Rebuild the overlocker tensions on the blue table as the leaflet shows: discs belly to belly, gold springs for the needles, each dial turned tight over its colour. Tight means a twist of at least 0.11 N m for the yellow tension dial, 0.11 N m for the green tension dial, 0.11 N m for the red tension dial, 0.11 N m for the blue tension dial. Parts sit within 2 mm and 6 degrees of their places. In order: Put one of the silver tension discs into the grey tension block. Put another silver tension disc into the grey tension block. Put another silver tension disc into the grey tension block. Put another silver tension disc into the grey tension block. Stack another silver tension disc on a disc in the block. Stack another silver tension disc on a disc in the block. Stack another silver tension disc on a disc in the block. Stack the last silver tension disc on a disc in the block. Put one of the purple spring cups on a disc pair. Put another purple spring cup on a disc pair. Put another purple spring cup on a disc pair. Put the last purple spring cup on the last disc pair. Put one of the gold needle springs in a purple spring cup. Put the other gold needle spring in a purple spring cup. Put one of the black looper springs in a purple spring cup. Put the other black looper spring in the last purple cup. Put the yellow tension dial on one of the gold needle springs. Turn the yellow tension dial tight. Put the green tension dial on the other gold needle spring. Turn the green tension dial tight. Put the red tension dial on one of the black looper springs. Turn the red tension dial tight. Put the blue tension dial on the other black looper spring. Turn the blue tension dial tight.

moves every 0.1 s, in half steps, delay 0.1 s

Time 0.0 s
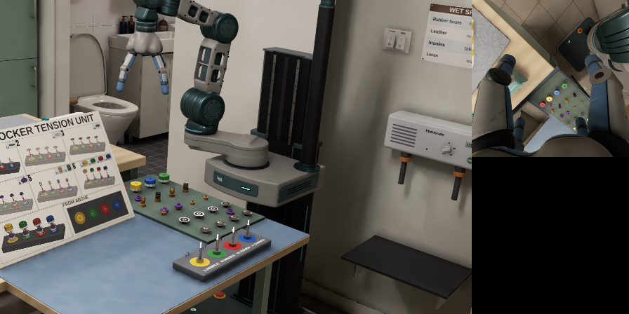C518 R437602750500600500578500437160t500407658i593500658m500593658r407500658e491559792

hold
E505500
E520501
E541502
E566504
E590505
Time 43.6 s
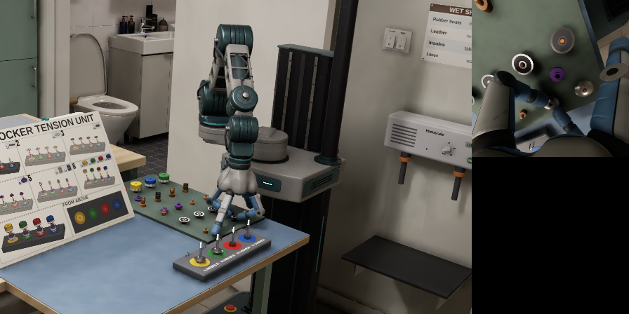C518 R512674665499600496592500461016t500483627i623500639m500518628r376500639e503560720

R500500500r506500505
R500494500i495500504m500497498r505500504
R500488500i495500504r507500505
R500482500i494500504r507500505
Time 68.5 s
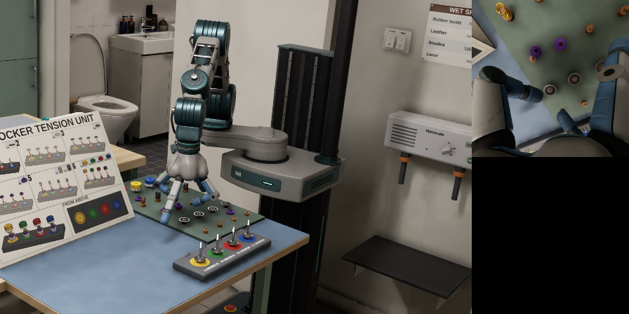C518 R479663654501600501594499465038t500472627i624500638m500528628r376500638e487558713

R500506500e500504500
Re500504500
hold
hold
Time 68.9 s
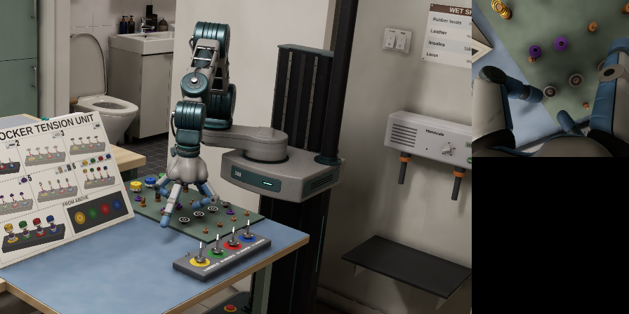C518 R479664654501600501594499465038t500472627i624500638m500528628r376500638e487559713

hold
hold
R500512500
R499526502
R499536502502500501500
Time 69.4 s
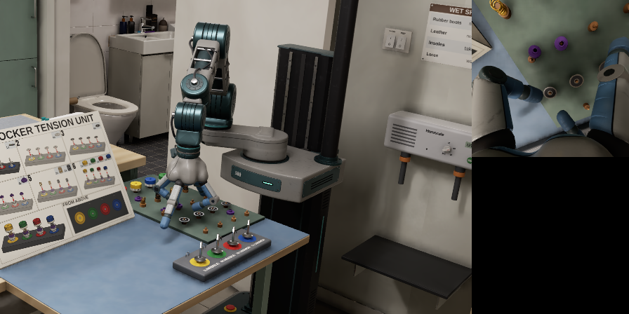C518 R479667655501600501594499465038t500472627i624500638m500528628r376500638e487560712

R500538500
R500532500
R500522500
R499510502
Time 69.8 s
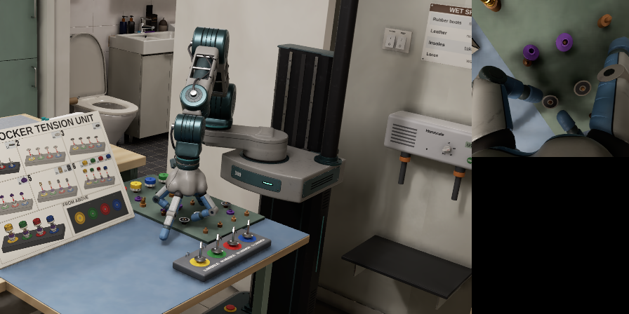C518 R479673655501600502594500465038t500472627i624500638m500528628r376500638e487563709

R500504500
hold
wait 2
Rt500505500m500495500
hold
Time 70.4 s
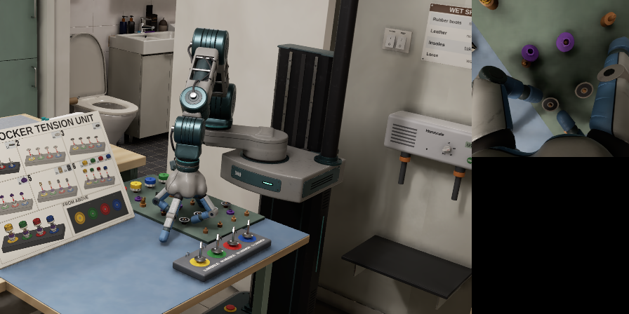C518 R479674655500600502594500465036t500472627i624500638m500528628r376500638e487563709

Rt500505500m500495500
Rt500505500m500495500
Rt500505500m500495500
Rt500505500m500495500
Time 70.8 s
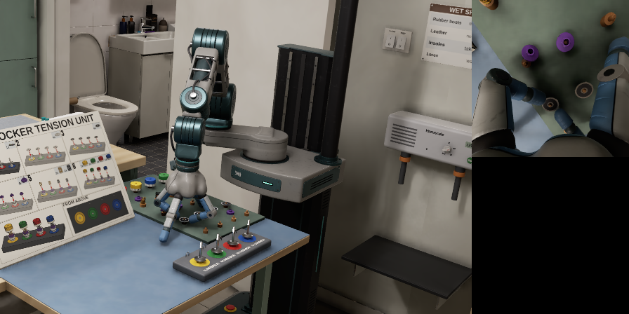C518 R479674655500600502594500465023t500479627i624500638m500521628r376500638e487563709

Rt500505500m500495500
Rt500500499m500499500
Rt500500499i499500501m500498498r502500502
Rt500502499i496500504m500497498r505500504
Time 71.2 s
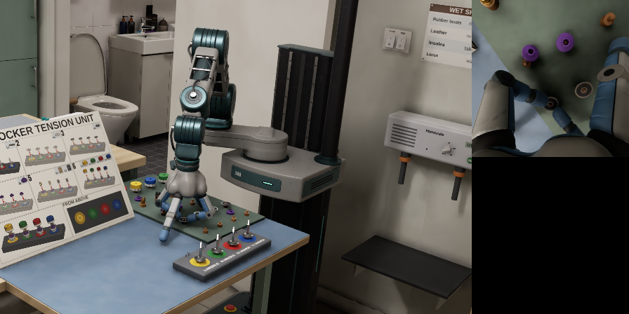C518 R479674655500600502594500465018t500482627i624500638m500518627r376500638e487563709

R500500500i494500505r506500505
R500498500i494500505m500498499r506500505
R500494500r507500505
R500488500i494500505m500497498r507500505
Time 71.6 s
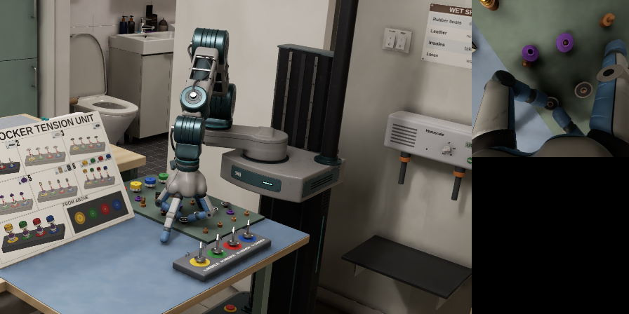C518 R479673655501600502594500465017t500482628i619500643m500518628r383500644e487563709

R500482500i494500505r507500505
R500476500
R500466497i499500500r504500503
R501450496500506500500i502500499
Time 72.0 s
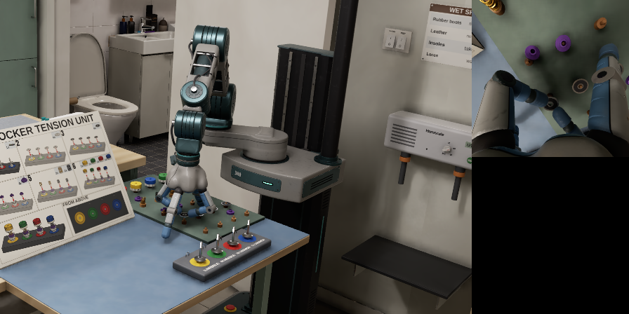C518 R479668655500600502594500465017t500482628i613500647m500518628r390500649e487561711

R502436484500512500500
R508426465500516500500i497500502
R513430442500520500500i499500501
R517446421500522500500
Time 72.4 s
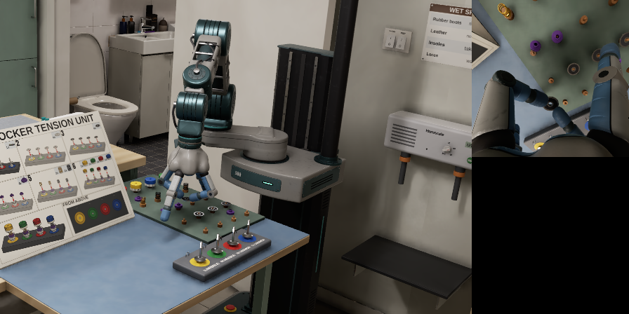C518 R481654648501600501589500455017t500482628i613500647m500518628r391500650e488557712

R519464405500524500500i499500500
R521482397500524500500i501500499
R524494393499524502500e513542410
R524500393499524502500i497500502
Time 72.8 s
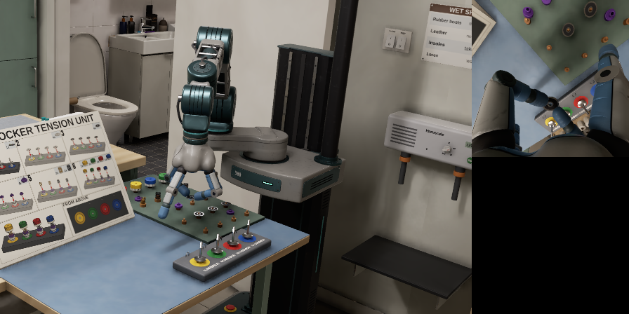C518 R485648627501600501580500440017t500482628i614500646m500518628r391500650e491563696

R524504393499524502500
R521506394497522500500
R521512404497522500500
R518518417497520500500
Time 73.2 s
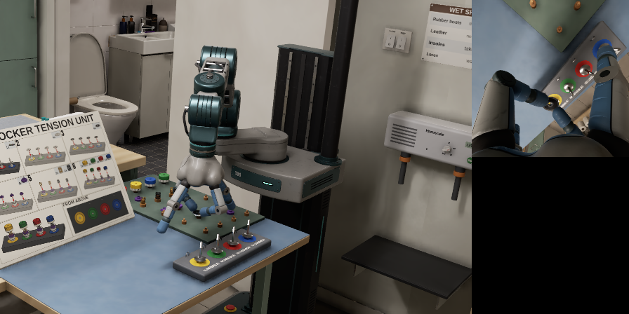C518 R490650606501600501569500427017t500482628i611500649m500518628r391500650e495573676

R514524434499516502500
R508530455499512502500
R504528475
R500524490497502500500
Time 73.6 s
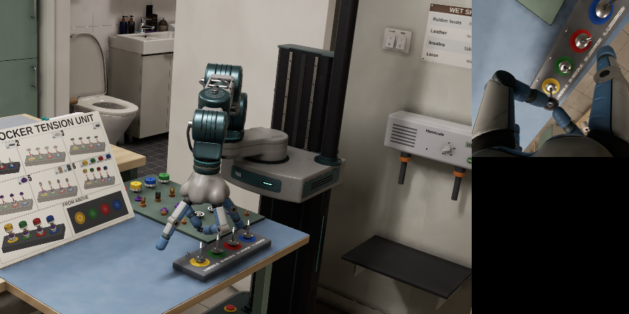C518 R492655596500600501562501421017t500482628i610500649m500518628r391500650e498580666

R500518497
R500512500
R500506500
hold
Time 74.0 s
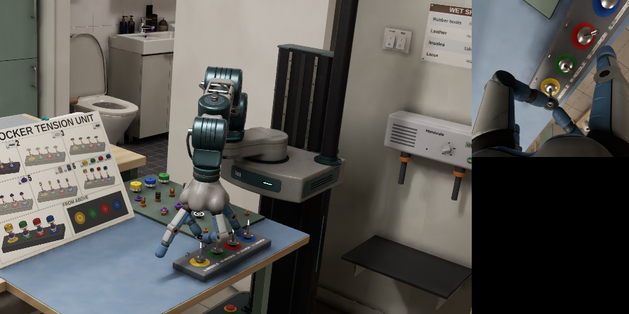C518 R492658595500600500562500421017t500482628i610500649m500518628r391500650e498581666

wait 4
R500502500
R500504503
R500506503
R500506500
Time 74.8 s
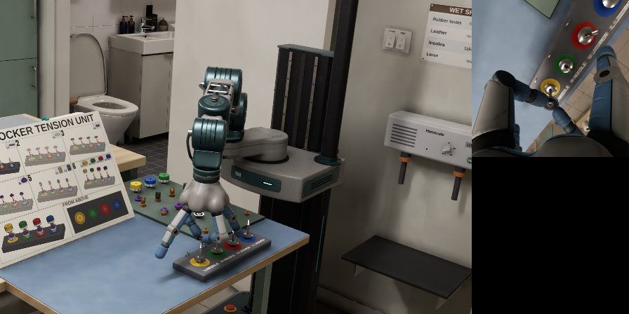C518 R492659595500600500562500421017t500482628i610500649m500518628r391500650e498581666

R500508500
R500508500
R500506500
hold
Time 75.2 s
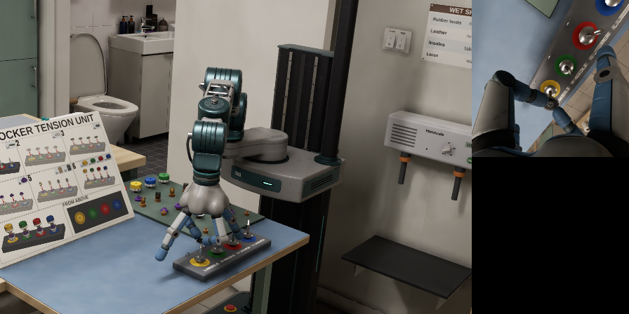C518 R492660595500600500562500421017t500483628i610500649m500518628r391500650e498582666

hold
hold
R500510500
R500520500t500501499r498500499
R500530500i502500498m500498499r497500498
